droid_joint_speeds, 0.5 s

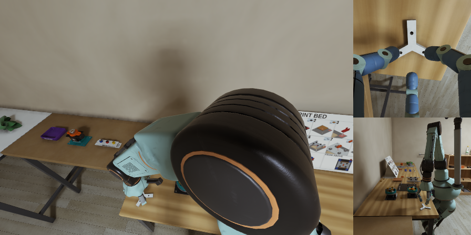R joints -54 24 113 -13 38 -87, 245 364 59, 0 0 -100, -87 49 0, 39, tips 0 -28 147, 24 14 146, -24 13 146. Torso joints 215. Base. Camera 59 210 669, 74 0 -68, 0 -100 0

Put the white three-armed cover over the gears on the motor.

[0.00, 0.02, 0.00, -0.01, -0.01, -0.04, 0.72, 0.000, 0.000, 0.000, 0.000, 0.000, 0.000, 0.000, 0.000, 0.000, 0.000, 0.000, 0.000, 0.000]
